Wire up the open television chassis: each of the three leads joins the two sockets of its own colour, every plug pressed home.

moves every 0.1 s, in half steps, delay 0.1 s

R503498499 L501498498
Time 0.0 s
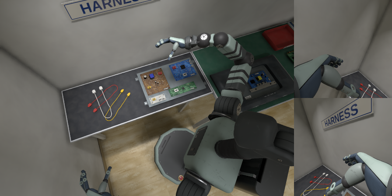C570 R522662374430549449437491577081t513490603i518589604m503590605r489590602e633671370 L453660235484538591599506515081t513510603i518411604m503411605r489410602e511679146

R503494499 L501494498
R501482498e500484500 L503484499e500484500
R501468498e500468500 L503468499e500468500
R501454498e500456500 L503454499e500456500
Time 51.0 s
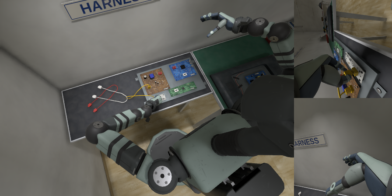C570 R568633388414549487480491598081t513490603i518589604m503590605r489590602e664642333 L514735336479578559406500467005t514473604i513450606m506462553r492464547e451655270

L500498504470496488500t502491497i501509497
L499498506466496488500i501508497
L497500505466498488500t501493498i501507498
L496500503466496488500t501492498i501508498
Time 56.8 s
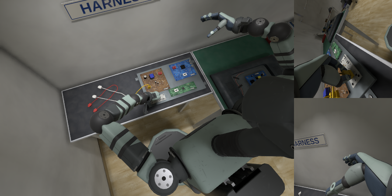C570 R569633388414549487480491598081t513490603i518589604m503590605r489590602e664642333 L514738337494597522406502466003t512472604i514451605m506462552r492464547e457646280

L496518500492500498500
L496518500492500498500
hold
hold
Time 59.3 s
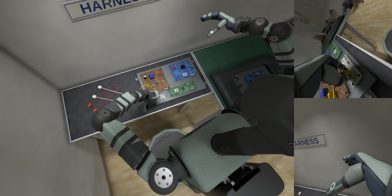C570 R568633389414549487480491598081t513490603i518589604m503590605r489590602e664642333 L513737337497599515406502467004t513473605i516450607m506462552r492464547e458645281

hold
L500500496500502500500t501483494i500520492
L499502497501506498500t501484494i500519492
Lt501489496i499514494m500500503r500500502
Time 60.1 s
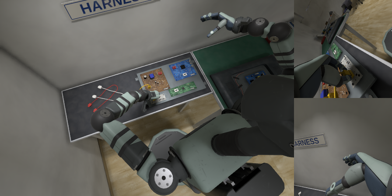C570 R569633388414549487480491598081t513490603i518589604m503590605r489590602e664642333 L513737337498599516405503469008t513475604i514447606m506464556r492466552e458646281

Lt500503500i499496500m499500505r500501503
Lm500500505
L502500492t500501500i500499500m500499506
L507494479t500504500i500496500m500499506
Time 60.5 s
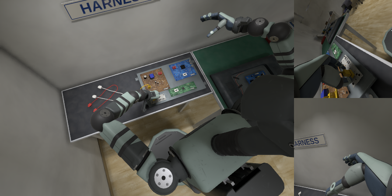C570 R568633388414549487480491598081t513490603i518589604m503590605r489590602e664642333 L513737338498599516405503469014t513480604i513441605m505465560r492466555e458645281

L511488463m500498506
L512476461
L510466465t500502500m500500499
L509460471m500500497
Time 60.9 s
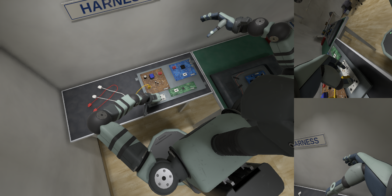C570 R568633388414549487480491598081t513490603i518589604m503590605r489590602e664642333 L516734331498599516405503469021t513483604i513437605m505463566r492466555e456643278

L508458477
L504454484m500500498e491472484
L502456488e492476485
L500472491
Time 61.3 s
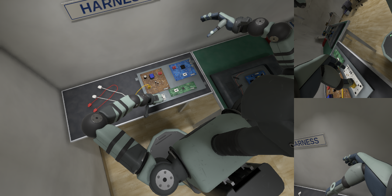C570 R569633389414549487480491598081t513490603i518589604m503590605r489590602e664642333 L517725327498599516405503469021t513484604i513437605m505463563r492466555e453637275

hold
hold
hold
L493460505499488493500
L483426511500476484500
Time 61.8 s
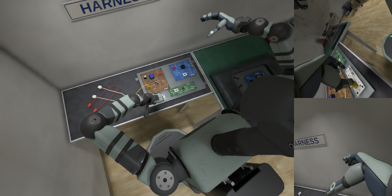C570 R568633388414549487480491598081t513490603i518589604m503590605r489590602e664642333 L517723327498599516405503469021t513484604i513437605m505463562r492466555e453635273

L474428513500472479500
L467454514500470479500
L463476514500468479500
L460488515500468479500
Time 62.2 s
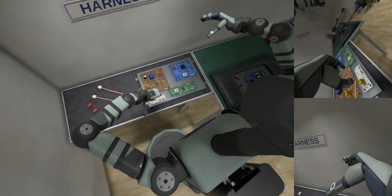C570 R569633388414549487480491598081t513490603i518589604m503590605r489590602e664642333 L512710330508598516414515452021t513484604i513437605m505463562r492466555e448631264

L455492512500468479500
L450490509502466480500
L444480506501466482500e482520449
L439470503501468482500
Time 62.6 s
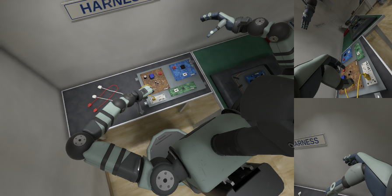C570 R568633389414549487480491598081t513490603i518589604m503590605r489590602e664642333 L503708333518596519431526433021t513484604i513437605m505463562r492466555e444635255

L434464500501468482500
L433464498501466482500
L430464494501466482500
L426464489500466484500
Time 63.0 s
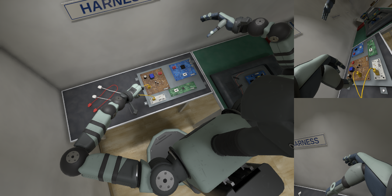C570 R568633388414549487480491598081t513490603i518589604m503590605r489590602e664642333 L490701334525594525453534418021t513484604i513437605m505463562r492466555e441637242

L422464485501466485500
L419464481501466485500
L418464476501466485500
L416464470502464488500
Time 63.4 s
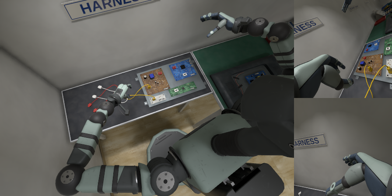C570 R568633388414549487480491598081t513490603i518589604m503590605r489590602e664642333 L474693332529590532479539410021t513484604i513437605m505463562r492466555e440637229

L414464465502464488500
L420464463501466489500
L447476476501480494500
hold
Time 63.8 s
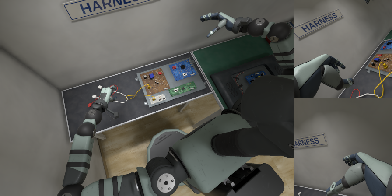C570 R568633388414549487480491598081t513490603i518589604m503590605r489590602e664642333 L456686325528587541507540409021t513484604i513437605m505463562r492466555e442639215

hold
L503500499500500500500
hold
L502498496 B500500501
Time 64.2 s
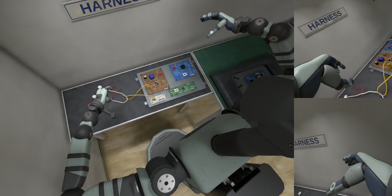C570 R568633389414549487480491598081t513490603i518589604m503590605r489590602e664642333 L454685325528587542510540409021t513484604i513437605m505463562r492466555e443639213

B501501507
B502502518
B503504532
B503506544
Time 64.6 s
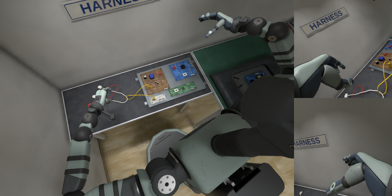C570 R567633388414549486479491597081t513490603i518589604m503590605r489590602e662642335 L453685323527587542511541409021t513484604i513437605m505463562r492466555e443639210

B504508555
B505508564
B506509571
B506510576
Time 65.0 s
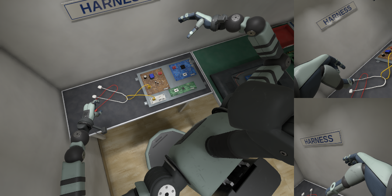C570 R544633387417549474466491594081t513490603i518589604m503590605r489590602e644642348 L440685306521587545523540412021t513484604i513437605m505463562r492466555e447639191

B506511578
B506510578
B506510575
B506509571
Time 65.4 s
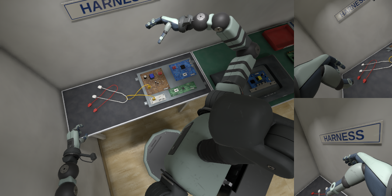C570 R508633377425549456446491584081t513490603i518589604m503590605r489590602e614642362 L425685276511587549542541419021t513484604i513437605m505463562r492466555e457639165

B505508563
B504507554
B504506543
B503504531
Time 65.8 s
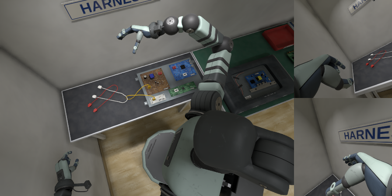C570 R476633361436549441429491570081t513490603i518589604m503590605r489590602e587642368 L417685244500587550559541430021t513484604i513437605m505463562r492466555e471639145

B501502517
hold
hold
hold
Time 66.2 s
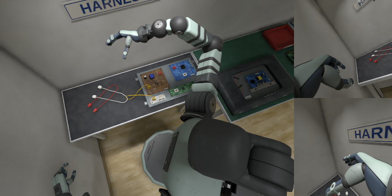C570 R468633355440549437425491565081t513490603i518589604m503590605r489590602e578642369 L416685234497586550563541434021t513484604i513437605m505463562r492466555e476639139

hold
hold
hold
hold
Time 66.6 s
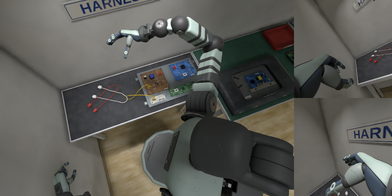C570 R469633355439549437425491566081t513490603i518589604m503590605r489590602e579642369 L416685235497587550563541434021t513484604i513437605m505463562r492466555e475639140

hold
hold
Ri499500500m500496500r500499500
Ri498500500m500476497r500485501
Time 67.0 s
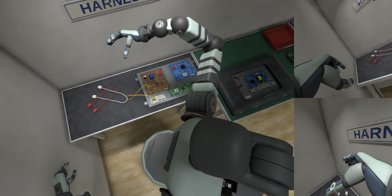C570 R469633355439549437425491566081t513490603i518589604m503590605r489590602e579642369 L417685235497587550563541434021t513484604i513437605m505463562r492466555e475639140

Ri496500500m501455480r501459492
Ri496500500m501454466r502447467
Rm501471461r502461457
Rr502482464
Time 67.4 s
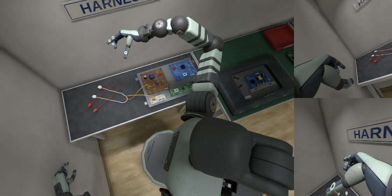C570 R469633355439549437425491566066t513490603i514589604m504548589r490551594e579642369 L416685235497587550563541434021t513484604i513437605m505463562r492466555e475639140

hold
Rr500499494
R498502499t500501500i500498500r500500496 L503498504
R481530501505510503500t500504501i500495501r500501497 L507486533
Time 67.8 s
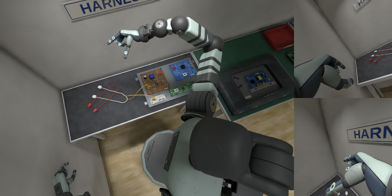C570 R469633355439549437425491566061t513489603i513588604m505537563r492533559e579642369 L416685235497587550563541434021t513484604i513437605m505463562r492466555e475639140

R460562503511522504500t500508501i500492501 L512472570498500499500
R446582503511528504500t500510501i500492500 L516464591
R443586503511528506500t500511501i500494499 L522462594
R445586500508528507500t500511500 L530464591
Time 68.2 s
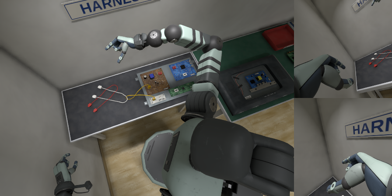C570 R461644356431551449434485574048t513497604i513578607m505537563r492534556e577642370 L418680247497587549563540433021t513484604i513437605m505463562r492466555e468635146

R449584497505526507500t500512500i500496499 L534466584502500501500
R450584496503526506500t500510500i500493500 L525476555
R450586496502526505500t500510500i500490500
R452588492500526504500t500503500i500495500 L503498499
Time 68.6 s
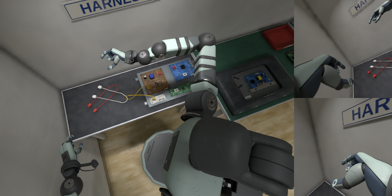C570 R449663357421550465450480584032t513510605i513571606m505537563r492534556e568640372 L424674264497587550563540433021t513484604i513437605m505463562r492466555e461628157

R455590491495526504500t501521495i501478495m501500498r500500498
R456590492494528503500t500498500i500498500m501500500r499500500
R459592491492530502500t499499500i499500500e391528486
R462592491489532499500m500500501r500500501
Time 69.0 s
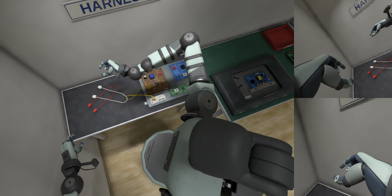C570 R439682356415548480467481593010t513523603i513555604m505537562r492534555e548640372 L424674264497587550563540434021t513484604i513437605m505463562r492466555e461628157

R465592490488532498500t500498500
R467588489487532495500i500501500
R470590488486532492500
R475586491487534491500
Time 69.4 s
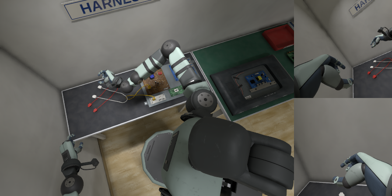C570 R431702355413548496489489599021t512516604i512562605m506537563r492534556e529649367 L424674264497587550563540434021t513484604i513437605m505463562r492466555e461628157

R480582491486534488500
R484568491487532486500
R487556491488532484500
R491560491488528484500
